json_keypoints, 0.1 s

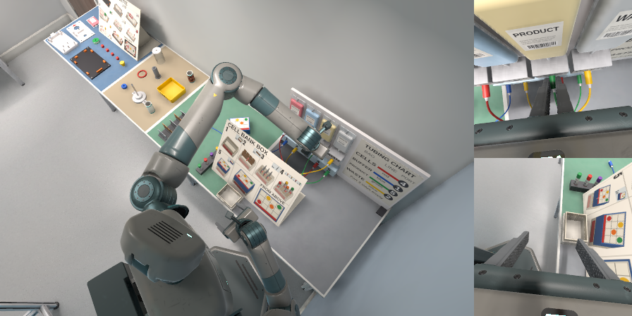R 252 183 962, -11 62 -77, 97 23 5, 104. L 699 205 1024, 37 10 -92, 27 -96 0, 12. Camera 190 -171 2148, 17 42 -89, 85 -52 -8
{"right": {"points": [264.4, 108.3, 1055.2, 191.2, 169.0, 959.2, 312.2, 197.1, 965.3]}, "left": {"points": [654.0, 193.1, 1134.5, 702.9, 189.8, 1023.8, 694.3, 220.7, 1023.7]}}

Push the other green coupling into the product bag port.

{"right": {"points": [264.1, 108.4, 1055.3, 191.0, 169.2, 959.2, 312.0, 197.3, 965.5]}, "left": {"points": [652.6, 192.5, 1133.7, 700.3, 194.8, 1023.1, 694.8, 214.5, 1023.1]}}
